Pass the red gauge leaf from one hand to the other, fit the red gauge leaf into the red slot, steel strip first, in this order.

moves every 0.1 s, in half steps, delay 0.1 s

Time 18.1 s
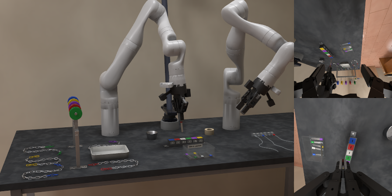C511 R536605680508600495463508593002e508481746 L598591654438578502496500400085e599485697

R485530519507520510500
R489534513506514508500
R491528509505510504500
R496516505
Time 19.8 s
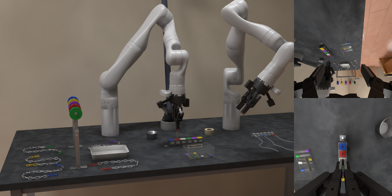C511 R533616684500600500477500597002e518489746 L598591654438578502496500400085e599485697

hold
R500506500e510508501
R500514500
R499520503
R500520500
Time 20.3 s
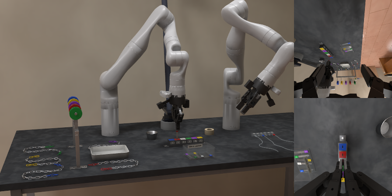C511 R533618685500600500477500597002e520490746 L598591654438578502496500400085e599485697

R500516500
R500512500
hold
hold
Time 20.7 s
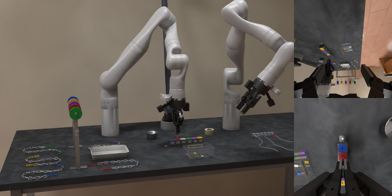C511 R533621684500600500477500597002e522492745 L598591654438578502496500400085e599485697

R498504501501500502516
hold
hold
R498502501500500500500
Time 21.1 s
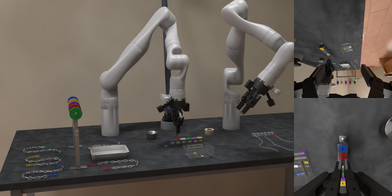C511 R533621684500600500477500597013e522492745 L598591654438578502496500400085e599485697

hold
hold
R503496501500500500540
R500480500500500500540
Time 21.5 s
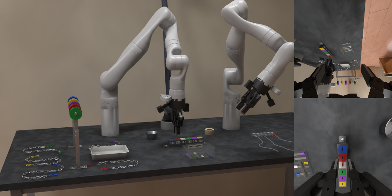C511 R533621685500600500477500597034e522492745 L598591654438578502496500400085e599485697

R499464498499500498540
R500452491496500488532
R497448486492500477500
R497450481488500473500
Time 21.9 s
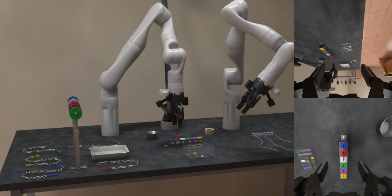C511 R533613683506600498478504597083e516487746 L598591654438578502496500400085e599485697

R497454481487500471500
R496456480488500470500
R493458479488500470500
R494464485489500474500
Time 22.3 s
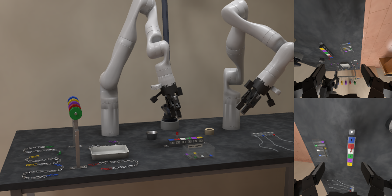C511 R532602678532594488480519596085e490471741 L598591654437578502496500400085e599485697

R495470487490502478500
R496476488493502483500
R499484494495500491500
R499494498
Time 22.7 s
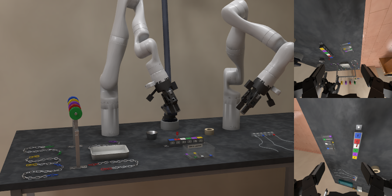C511 R531596676543589483483526595085e477466738 L598591654438578502497500400085e599485697

R500498500499500498500
hold
hold
hold
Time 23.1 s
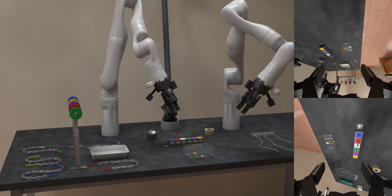C511 R531596676544588483484527595085e476466738 L598591654438578502496500400085e599485697

hold
hold
hold
hold
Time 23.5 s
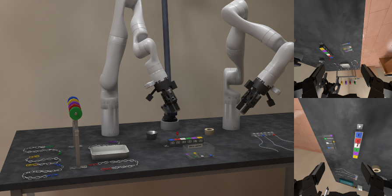C511 R531596676543588483484527595085e476466738 L598591654438578502496500400085e599485697

hold
hold
hold
hold
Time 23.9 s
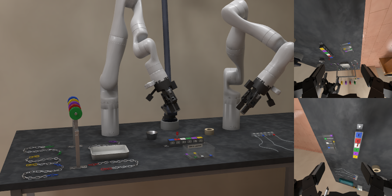C511 R531596676543588483484527595085e476466738 L598591654438578502496500400085e599485697

done
